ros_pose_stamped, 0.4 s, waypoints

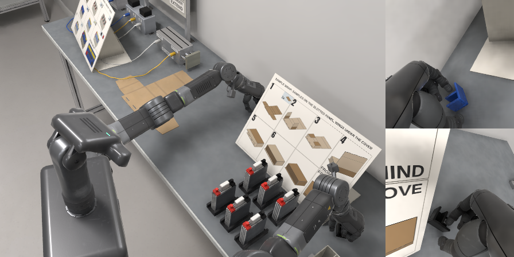R 701 -111 31, -12 7 -99, 85 -51 -14, 11, tips 15 28 124, 15 65 126, 6 44 74, -10 40 66, -22 39 59. L 687 453 28, 18 -6 -98, -92 33 -19, 26, tips 15 -18 124, 16 -75 125, 6 -43 74, -10 -41 66, -21 -39 60. Base. Camera 119 -509 1055, 20 66 -72, 95 -30 0
right_pose: {position: {x: 0.7009, y: -0.1111, z: 0.0306}, orientation: {x: -0.868, y: -0.492, z: 0.035, w: 0.059}}
right_gripper: {position: 0.0107}
right_thumb: {thumb_x: 0.0151, thumb_y: 0.0285, thumb_z: 0.1242}
right_index: {index_x: 0.0150, index_y: 0.0648, index_z: 0.1257}
right_middle: {middle_x: 0.0061, middle_y: 0.0436, middle_z: 0.0745}
right_ring: {ring_x: -0.0100, ring_y: 0.0401, ring_z: 0.0662}
right_little: {little_x: -0.0218, little_y: 0.0392, little_z: 0.0594}
left_pose: {position: {x: 0.6868, y: 0.4534, z: 0.0277}, orientation: {x: -0.574, y: 0.813, z: -0.079, w: 0.056}}
left_gripper: {position: 0.0258}
left_thumb: {thumb_x: 0.0153, thumb_y: -0.0182, thumb_z: 0.1244}
left_index: {index_x: 0.0156, index_y: -0.0748, index_z: 0.1250}
left_middle: {middle_x: 0.0062, middle_y: -0.0432, middle_z: 0.0739}
left_ring: {ring_x: -0.0098, ring_y: -0.0406, ring_z: 0.0660}
left_little: {little_x: -0.0215, little_y: -0.0391, little_z: 0.0598}
base: {forward: 0.0000, left: 0.0000, turn_left: 0.000}

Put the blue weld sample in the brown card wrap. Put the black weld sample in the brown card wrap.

right_pose: {position: {x: 0.7011, y: -0.1106, z: 0.0307}, orientation: {x: -0.868, y: -0.492, z: 0.035, w: 0.060}}
right_gripper: {position: 0.0024}
right_thumb: {thumb_x: 0.0150, thumb_y: 0.0335, thumb_z: 0.1242}
right_index: {index_x: 0.0161, index_y: 0.0577, index_z: 0.1258}
right_middle: {middle_x: 0.0060, middle_y: 0.0435, middle_z: 0.0747}
right_ring: {ring_x: -0.0101, ring_y: 0.0403, ring_z: 0.0665}
right_little: {little_x: -0.0212, little_y: 0.0388, little_z: 0.0585}
left_pose: {position: {x: 0.6867, y: 0.4533, z: 0.0279}, orientation: {x: -0.574, y: 0.813, z: -0.079, w: 0.056}}
left_gripper: {position: 0.0094}
left_thumb: {thumb_x: 0.0153, thumb_y: -0.0307, thumb_z: 0.1244}
left_index: {index_x: 0.0156, index_y: -0.0645, index_z: 0.1250}
left_middle: {middle_x: 0.0062, middle_y: -0.0433, middle_z: 0.0744}
left_ring: {ring_x: -0.0099, ring_y: -0.0407, ring_z: 0.0660}
left_little: {little_x: -0.0213, little_y: -0.0391, little_z: 0.0602}
base: {forward: -0.0002, left: 0.0001, turn_left: 0.000}
